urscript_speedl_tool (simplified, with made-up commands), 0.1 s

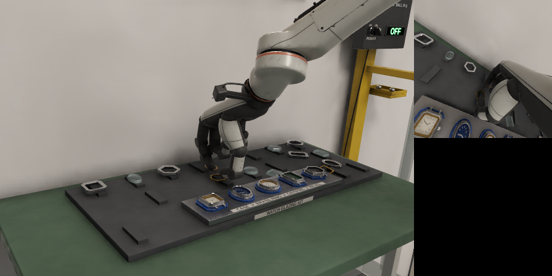R 42 341 835, 0 100 0, -53 0 85, 17, tips 24 39 155, 24 94 157, 9 61 105, -14 58 93, -30 56 84. Base. Camera 370, 2 30 95, 100 -5 0

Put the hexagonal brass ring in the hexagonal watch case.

speedl(in_tool([0.003, 0.002, 0.018, 0.00, 0.00, 0.00]), a=5)
rq_move(223)
set_thumb([0.000, 0.000, 0.000])
set_index([0.000, 0.000, 0.000])
set_middle([0.000, 0.000, 0.000])
set_ring([0.000, 0.000, 0.000])
set_little([0.000, 0.000, 0.000])
set_base([0.000, 0.000, 0.00])
